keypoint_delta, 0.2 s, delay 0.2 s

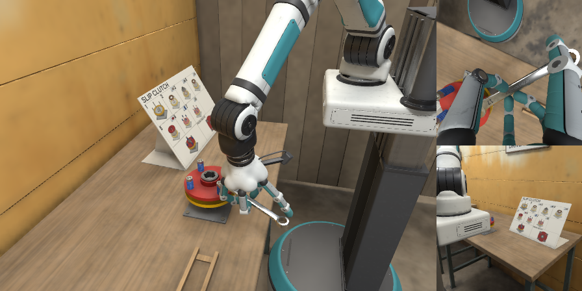R 56 473 522, 14 97 17, -73 22 -65, 15, tips 0 -16 133, 95 -31 142, 9 13 133, -10 13 133, -95 -31 142. Base. Camera 591, -2 51 86, 100 4 0

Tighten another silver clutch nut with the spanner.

R490501495494503486514496509t500505496i500500500m501497499r500498499l500500500 B500500500
